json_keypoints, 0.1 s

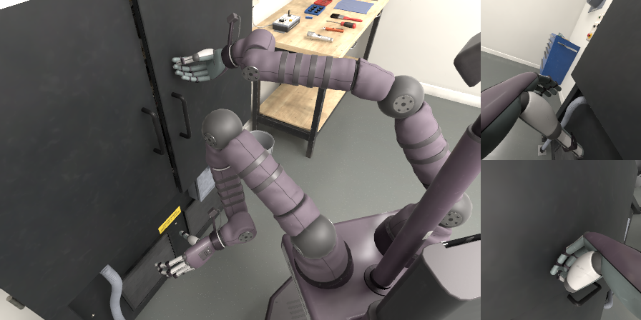R 540 460 1315, 6 100 -1, 74 -5 -67, 0, tips 14 49 132, 22 40 140, 4 42 139, -12 46 136, -28 49 121. L 233 581 835, 49 74 -46, 80 -59 -8, 114, tips 15 25 137, 21 -110 140, 3 -109 141, -12 -110 136, -28 -111 118. Camera -303 461 1739, 69 -15 -71, -22 -97 -1
{"right": {"points": [532.9, 340.2, 1316.4, 532.1, 460.5, 1321.6, 546.9, 459.5, 1308.3], "thumb": [14.2, 48.8, 131.6], "index": [22.3, 40.0, 139.9], "middle": [3.7, 41.9, 138.9], "ring": [-12.3, 46.5, 136.0], "little": [-27.7, 48.7, 121.1]}, "left": {"points": [173.7, 492.3, 890.2, 286.9, 541.2, 829.4, 179.1, 620.3, 840.4], "thumb": [15.2, 24.7, 137.3], "index": [21.3, -109.7, 140.2], "middle": [3.4, -109.4, 140.9], "ring": [-12.1, -109.7, 135.6], "little": [-28.1, -111.4, 118.0]}}

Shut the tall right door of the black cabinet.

{"right": {"points": [544.0, 354.3, 1313.3, 544.6, 474.4, 1320.8, 559.5, 473.5, 1307.4], "thumb": [10.2, 35.8, 134.6], "index": [25.4, 48.0, 143.9], "middle": [3.5, 45.6, 140.2], "ring": [-12.3, 46.4, 136.0]}, "left": {"points": [173.8, 492.6, 889.9, 287.0, 541.5, 829.1, 179.2, 620.7, 840.1], "thumb": [15.1, 24.6, 137.4], "middle": [3.5, -109.6, 140.8], "ring": [-12.0, -109.7, 135.5], "little": [-28.0, -110.8, 118.3]}}
